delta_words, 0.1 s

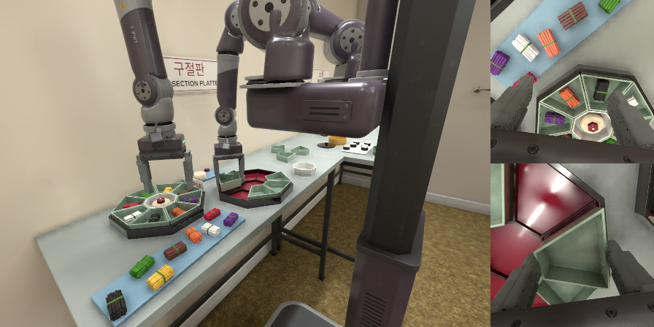R -69 309 748, 0 100 0, -98 0 -21, 80. L -197 223 497, 0 100 0, -100 0 -8, 91. Base. Camera 372, -1 33 94, 100 4 0

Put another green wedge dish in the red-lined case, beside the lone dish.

R down 13 tipaway 0 close 6 L right 0 B500500500
